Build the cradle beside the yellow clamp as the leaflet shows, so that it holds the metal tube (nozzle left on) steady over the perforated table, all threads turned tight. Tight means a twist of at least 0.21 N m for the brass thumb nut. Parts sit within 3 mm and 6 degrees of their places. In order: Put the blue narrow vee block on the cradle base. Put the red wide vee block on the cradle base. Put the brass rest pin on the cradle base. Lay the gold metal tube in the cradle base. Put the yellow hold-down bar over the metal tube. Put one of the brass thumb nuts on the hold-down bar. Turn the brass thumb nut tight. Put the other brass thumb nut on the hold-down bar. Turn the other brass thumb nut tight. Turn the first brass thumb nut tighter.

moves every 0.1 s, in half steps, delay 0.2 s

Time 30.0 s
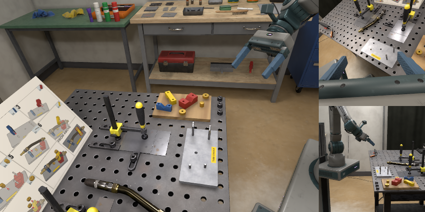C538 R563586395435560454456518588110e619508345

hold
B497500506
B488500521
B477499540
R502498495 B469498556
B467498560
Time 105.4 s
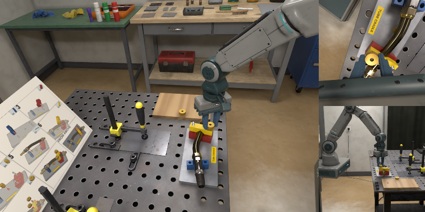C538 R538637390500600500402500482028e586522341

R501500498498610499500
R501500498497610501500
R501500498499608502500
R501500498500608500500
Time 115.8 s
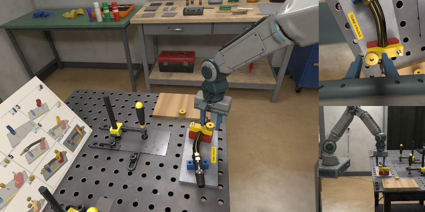C538 R538637390500600501411500545042e581524335

R500498500500384500500
R500500500500386500500
R500500500502386501500
R500500500502386501500
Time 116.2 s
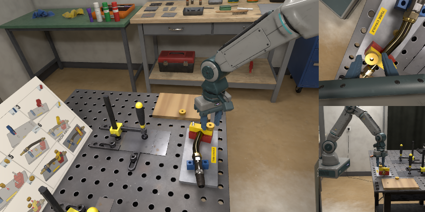C538 R538637390500600500407500464042e586522341

R501500498503386499500
R500500500501386498500
R500500500500384500500e512498518
R502500501500384500500
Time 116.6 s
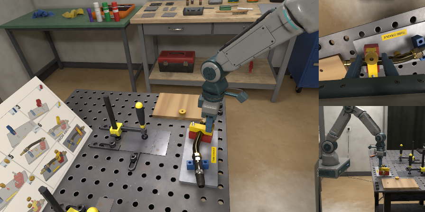C538 R538637390500600500463500407042e590521346

R500500500502386501500
R500500500502386501500
R500500500501386498500
R500502500501386498500
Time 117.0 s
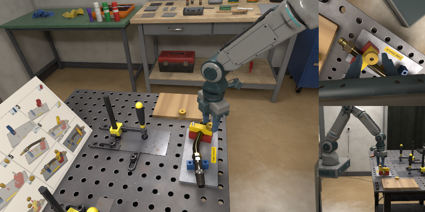C538 R538637390500600500553500415042e592521350

R500502500500386500500
R502502501500384500500
R502500501500384500500
R500500500502386501500
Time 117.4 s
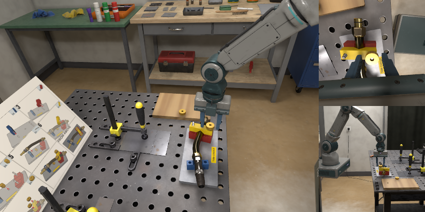C538 R538638390500600500598500481042e596521355

R500502500502386501500
R500502500501400498478
R500502500501434498500
R500500500500484500500
